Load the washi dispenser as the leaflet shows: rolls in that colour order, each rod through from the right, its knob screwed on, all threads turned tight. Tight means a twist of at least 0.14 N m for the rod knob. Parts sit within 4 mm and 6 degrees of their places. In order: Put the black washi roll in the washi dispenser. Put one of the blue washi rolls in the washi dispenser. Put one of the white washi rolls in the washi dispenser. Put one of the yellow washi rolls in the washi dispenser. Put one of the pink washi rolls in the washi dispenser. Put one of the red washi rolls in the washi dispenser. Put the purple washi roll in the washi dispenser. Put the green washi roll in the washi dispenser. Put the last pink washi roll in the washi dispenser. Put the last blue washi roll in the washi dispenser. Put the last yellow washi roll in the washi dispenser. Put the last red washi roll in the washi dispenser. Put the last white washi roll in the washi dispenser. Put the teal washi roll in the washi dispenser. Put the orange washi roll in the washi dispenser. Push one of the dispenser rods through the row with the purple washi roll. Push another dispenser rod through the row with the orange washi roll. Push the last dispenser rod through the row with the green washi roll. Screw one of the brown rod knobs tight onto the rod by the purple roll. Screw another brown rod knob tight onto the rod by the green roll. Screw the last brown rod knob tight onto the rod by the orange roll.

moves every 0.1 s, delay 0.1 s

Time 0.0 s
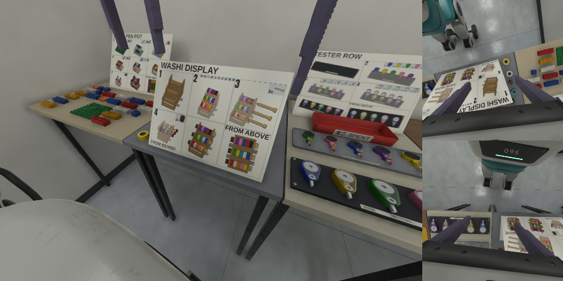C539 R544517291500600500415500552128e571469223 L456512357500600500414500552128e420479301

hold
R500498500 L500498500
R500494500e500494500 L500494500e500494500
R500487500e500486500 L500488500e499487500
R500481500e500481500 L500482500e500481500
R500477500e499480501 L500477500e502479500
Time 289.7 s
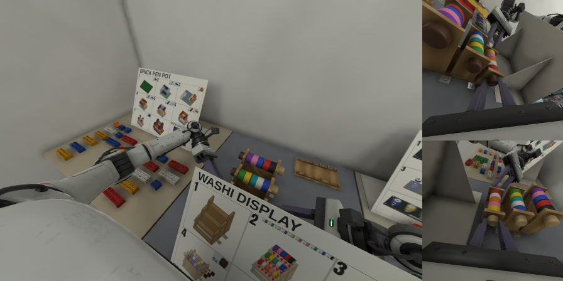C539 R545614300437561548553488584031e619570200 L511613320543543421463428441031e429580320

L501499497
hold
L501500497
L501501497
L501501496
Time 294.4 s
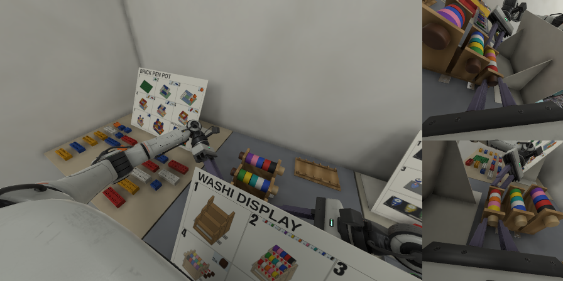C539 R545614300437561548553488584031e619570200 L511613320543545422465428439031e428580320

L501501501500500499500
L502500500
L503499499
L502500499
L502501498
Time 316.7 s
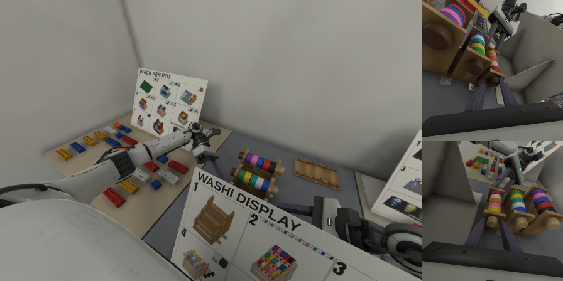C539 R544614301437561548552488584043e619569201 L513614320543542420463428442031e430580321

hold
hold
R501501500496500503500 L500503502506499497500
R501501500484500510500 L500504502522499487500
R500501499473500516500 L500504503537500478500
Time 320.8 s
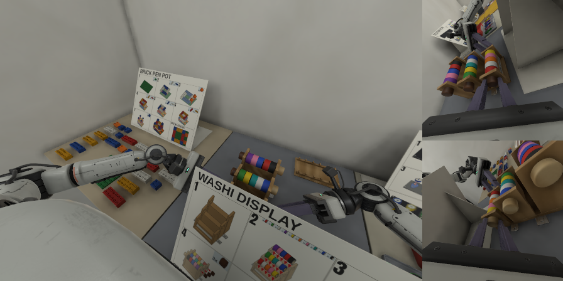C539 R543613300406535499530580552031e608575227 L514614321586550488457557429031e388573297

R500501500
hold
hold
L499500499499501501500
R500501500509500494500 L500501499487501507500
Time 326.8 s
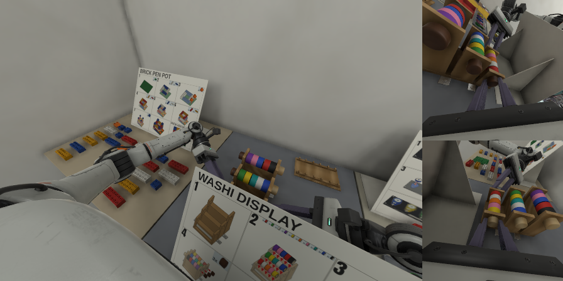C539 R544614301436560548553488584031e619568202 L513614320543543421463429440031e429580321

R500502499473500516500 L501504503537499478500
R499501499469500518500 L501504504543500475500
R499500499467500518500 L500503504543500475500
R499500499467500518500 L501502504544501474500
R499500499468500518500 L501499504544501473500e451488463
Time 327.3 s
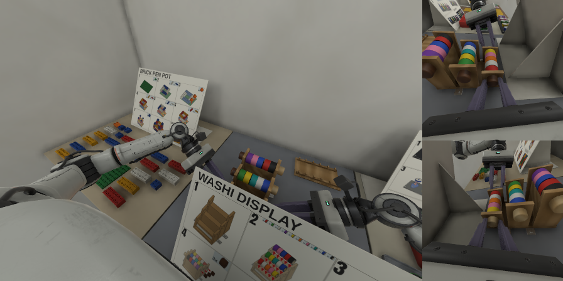C539 R544614301419555520547541578031e616571214 L513615320564562454448491415031e406577312

R499500499469501518500 L501497503543501473500
R500498500472501516500 L500497502538501477500
R500499501483500510500 L500499501523501487500
hold
hold
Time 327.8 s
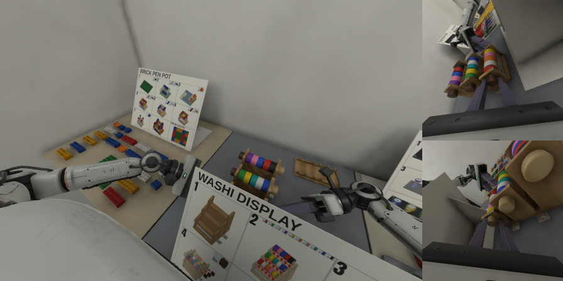C539 R543613300405532497527584546031e607575229 L513614321588547493460564435031e387572295

R501500501
L500500500
R501500501500501500516 L500500500501500500516
hold
hold
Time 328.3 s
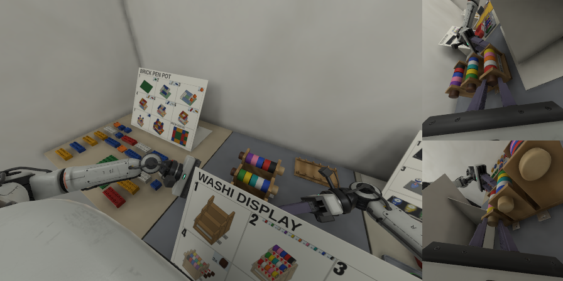C539 R543613300405532497527585545031e607575229 L513614321588547493460565436031e386572295

hold
hold
hold
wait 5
R499500499
hold
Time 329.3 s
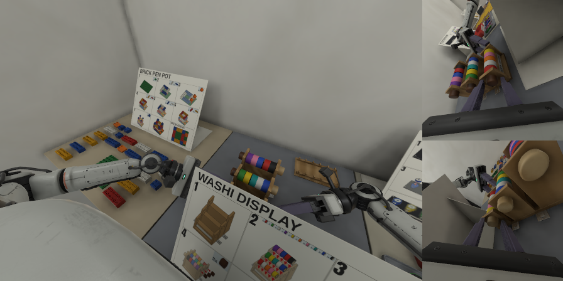C539 R543613300405532497527585545047e607575229 L513614321588547493460566436047e386572295

hold
R500500500502500498497 L500500500497500502496
R501501499513500492500 L499499499482501510500
R503501499524500485500 L498498499467501518500
R503501500529500482500 L498498499461501523500
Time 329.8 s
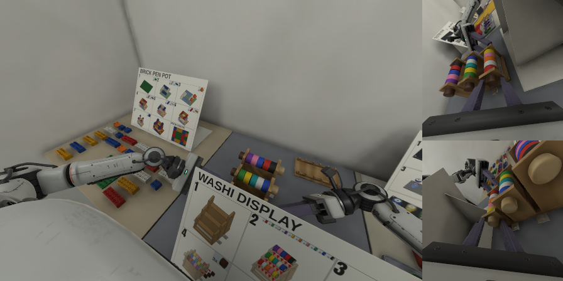C539 R543614300408540502534575556046e609574226 L513614321583554483454548426043e389572298

R502500501531500481500e519487469 L498500498459501525500
R501501501532500481500 L498500498458500526500
R501500501531500481500 L499499498459500526500
R501501501531500482500 L499499497459501526500
R500500501530500483476 L499499498461501525477
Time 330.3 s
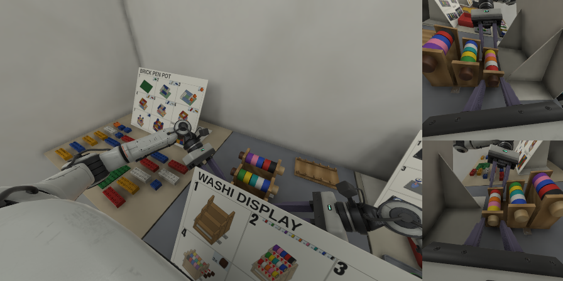C539 R544614300429561534553515584044e618568209 L512613320554555437451460423043e413578315

R499499500519500489500 L499499499475500516500
L499500499491500506500
L499501500
R500501500498500501500 L499501500503500499500
R500501499488500507500 L500502501517500491500
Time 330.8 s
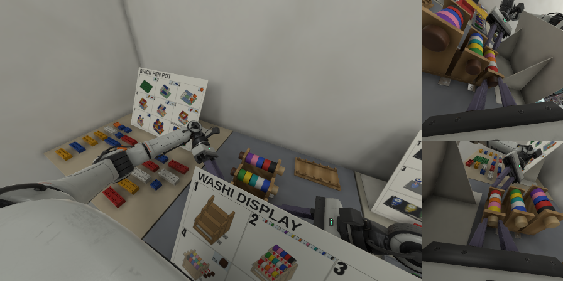C539 R544614300437561548553489584031e620567201 L512613320544543421461430440031e429579321

R500501499475500515500 L500503502533500481500
R499500499469500519500 L500502503541500475500
R499499499468500519500 L500500503542500473500
R499499498468500519500 L501499503542500473500
R499499499468500519500 L501499503543500473500
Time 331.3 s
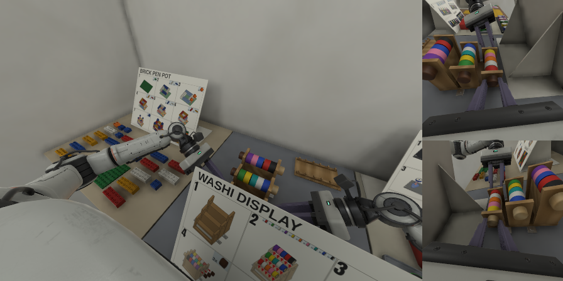C539 R544614300419555519547543577031e617570213 L512614320565562456447496415031e407577313

R499499499469501518500 L501499503542501474500
R499499499471501517500 L500498501539501476500
R499500499479500512500 L500498501527500483500
R500500500 L500499501512500493500
L500500501503501499500
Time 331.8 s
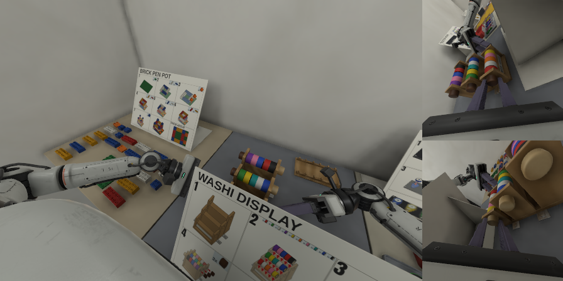C539 R544613299405532497528584546031e608575228 L513613321588546492460565435031e386570296

hold
R500501500499501500516 L499500500500501500516
hold
hold
L499500500501500500500
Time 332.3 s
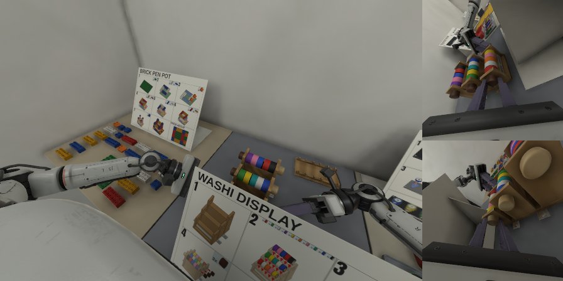C539 R544613299405532498528585545038e608575228 L513613321588546492460565436031e386570296

hold
hold
hold
hold
R515493501 L487491501
R528486501 L474482502
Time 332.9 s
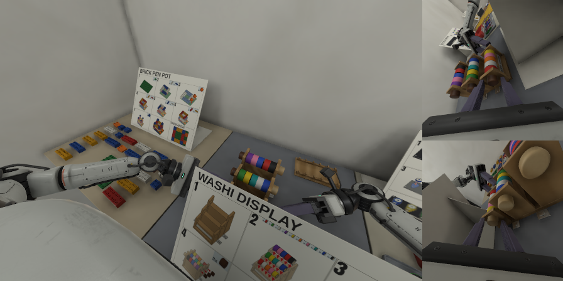C539 R544613299405533498528585545047e608575228 L512613321588546492460565436047e386570295

R527480501 L475477501e482455498
R519478501 L483475500e488469495
R517476501 L486474500e490492485
R517476501 L485473501e492512477
R516474500 L484470502e495521475
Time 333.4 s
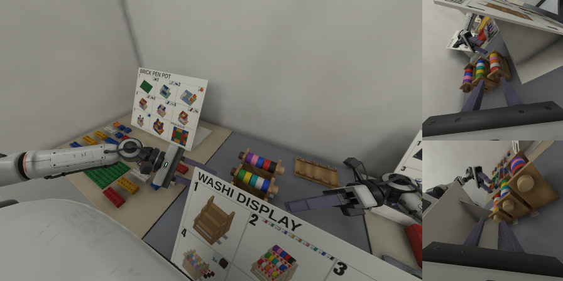C539 R557601300406533498528585545047e611569227 L501600322588547492460565436047e378555291

R515471501 L484468502
R511479500 L489478501
hold
R500499500
hold
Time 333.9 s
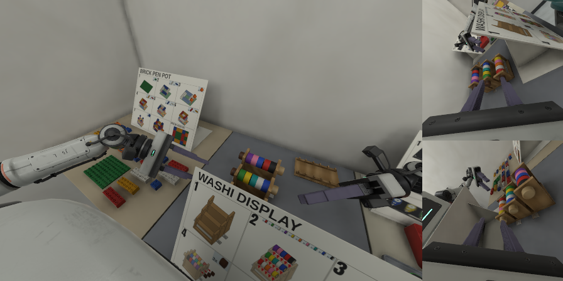C539 R563592300406533498528585545047e614564227 L495589323588547492460565436047e376561283

L500499500
hold
hold
hold
hold
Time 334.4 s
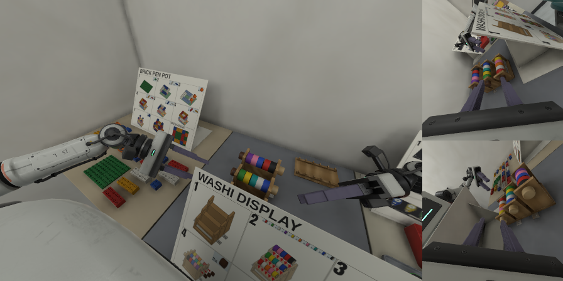C539 R562592300405533498528585545047e614564227 L495589323588547492460566436047e376561283

hold
hold
hold
hold
hold
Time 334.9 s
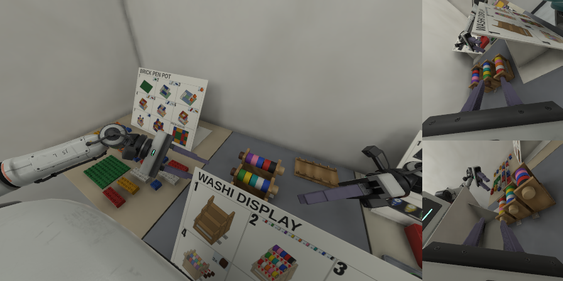C539 R562592300405533498528585545047e614564228 L495589323588546492460566436047e376561283

done
